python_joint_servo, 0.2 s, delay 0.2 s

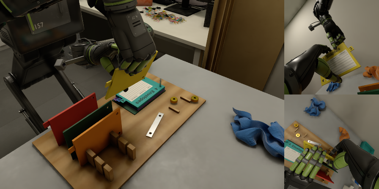R joints 103 13 -78 55 -96 101 -138, 570 -75 1048, -42 0 -91, 91 1 -42, 9, tips 15 28 124, 16 59 127, 6 44 66, -10 42 57, -21 41 52. L joints 59 10 -81 106 -45 -91 85, 547 -41 1006, 93 -1 -37, -37 -11 -92, 96, tips 17 14 122, 22 -102 124, 4 -102 123, -13 -114 118, -28 -110 98. Torso joints 339. Base. Camera 870 -370 1314, -51 58 -64, 75 66 -1
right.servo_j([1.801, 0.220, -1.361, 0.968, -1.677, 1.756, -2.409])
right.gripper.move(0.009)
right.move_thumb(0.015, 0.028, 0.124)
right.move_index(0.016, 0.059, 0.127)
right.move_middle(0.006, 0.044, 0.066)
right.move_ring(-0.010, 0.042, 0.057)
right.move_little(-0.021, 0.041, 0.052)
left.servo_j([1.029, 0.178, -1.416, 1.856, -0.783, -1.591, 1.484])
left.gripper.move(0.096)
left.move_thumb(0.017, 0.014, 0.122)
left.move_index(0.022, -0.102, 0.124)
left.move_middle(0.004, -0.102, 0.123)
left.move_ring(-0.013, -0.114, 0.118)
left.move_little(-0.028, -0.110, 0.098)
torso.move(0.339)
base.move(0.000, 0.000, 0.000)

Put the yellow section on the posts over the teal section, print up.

right.gripper.move(0.008)
right.move_thumb(0.015, 0.032, 0.124)
right.move_index(0.015, 0.063, 0.125)
right.move_middle(0.006, 0.045, 0.070)
right.move_ring(-0.010, 0.041, 0.064)
right.move_little(-0.021, 0.039, 0.056)
left.gripper.move(0.086)
left.move_thumb(0.017, 0.006, 0.124)
left.move_index(0.022, -0.096, 0.125)
left.move_middle(0.004, -0.097, 0.124)
left.move_ring(-0.013, -0.114, 0.117)
